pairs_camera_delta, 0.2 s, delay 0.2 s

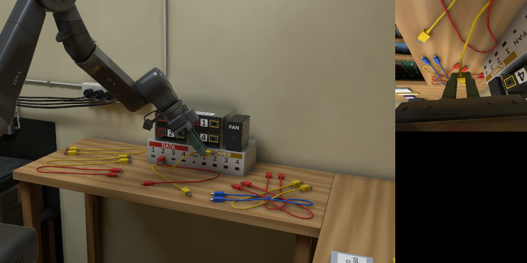R 13 52 1262, 58 80 15, 12 -26 96, 16. Camera 494, 2 -96 -27

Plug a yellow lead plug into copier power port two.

position x=+6 y=-1 z=+11 rotation rx=+1.1 ry=-25.2 rz=-7.6 grip=-16
